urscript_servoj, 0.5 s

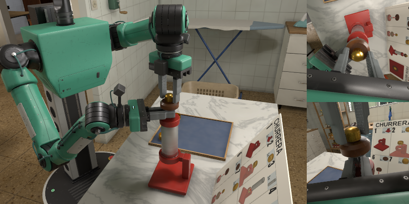R joints 36 1 -11 101 59 -59 148, 704 -14 252, 56 83 -3, 83 -56 1, 11. L joints 107 3 -89 52 -78 102 146, 703 -15 307, 0 0 -100, 100 9 0, 37. Torso joints 563. Base. Camera 1165 -476 633, -67 58 -47, 67 74 -3
servoj([0.6237, 0.0260, -0.1924, 1.7683, 1.0308, -1.0278, 2.5873]) # right
rq_move(229) # right
servoj([1.8635, 0.0563, -1.5518, 0.9141, -1.3569, 1.7719, 2.5435]) # left
rq_move(170) # left
set_torso([0.563])
set_base([0.000, 0.000, 0.0000])

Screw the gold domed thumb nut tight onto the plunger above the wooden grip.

servoj([0.6243, 0.0269, -0.1931, 1.7685, 1.0301, -1.0286, 2.5859]) # right
rq_move(255) # right
servoj([1.8634, 0.0558, -1.5537, 0.9136, -1.3549, 1.7714, 2.5910]) # left
rq_move(255) # left
set_base([0.000, 0.000, -0.0002])
